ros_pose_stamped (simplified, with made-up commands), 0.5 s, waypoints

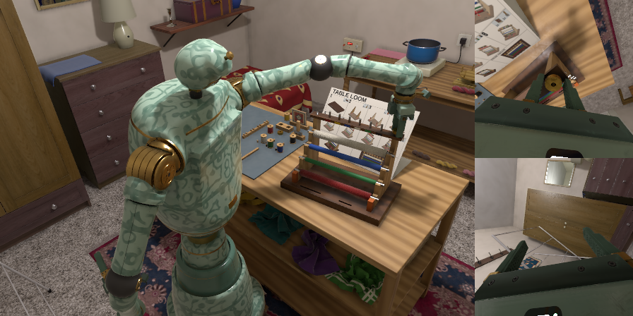R -229 -271 787, -80 45 41, -14 52 -85, 110. L 602 460 1069, 1 0 -100, 42 -91 0, 38. Base. Camera 627 -808 1767, -40 73 -56, 90 44 -7
right_pose: {position: {x: -0.2290, y: -0.2708, z: 0.7865}, orientation: {x: -0.409, y: -0.361, z: 0.275, w: 0.792}}
right_gripper: {position: 0.1100}
left_pose: {position: {x: 0.6018, y: 0.4596, z: 1.0689}, orientation: {x: -0.977, y: -0.214, z: -0.003, w: 0.001}}
left_gripper: {position: 0.0381}
base: {forward: 0.0000, left: 0.0000, turn_left: 0.000}

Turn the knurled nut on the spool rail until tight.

right_pose: {position: {x: -0.2291, y: -0.2708, z: 0.7865}, orientation: {x: -0.409, y: -0.361, z: 0.275, w: 0.792}}
left_pose: {position: {x: 0.6015, y: 0.4594, z: 1.0687}, orientation: {x: -0.727, y: -0.687, z: -0.004, w: 0.000}}
